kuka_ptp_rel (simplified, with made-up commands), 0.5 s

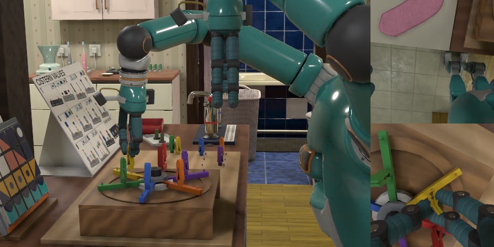R joints 143 39 -99 77 116 -87 130, 545 -22 149, 7 -9 -99, 39 -91 12, 0, tips 0 -8 144, 12 11 146, -12 2 145. L joints 169 94 -97 108 -48 116 -35, 344 296 324, 0 0 -100, 0 -100 0, 126, tips 0 75 145, 12 -74 147, -12 -74 147. Torso joints 393. Base. Camera 353 1223 466, 6 -98 -20, -100 -6 -2

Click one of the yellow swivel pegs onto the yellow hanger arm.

R: PTP_REL {A1 -0.34, A2 -0.04, A3 -1.65, A4 1.16, A5 0.04, A6 2.18, A7 0.34}
R: SET_thumb({thumb_x 0.0, thumb_y -1.0, thumb_z 1.5})
R: SET_middle({middle_x 0.0, middle_y 1.3, middle_z 1.3})
L: PTP_REL {A1 -0.02, A2 -0.10, A3 -0.01, A4 -0.15, A5 -0.03, A6 0.01, A7 -0.06}
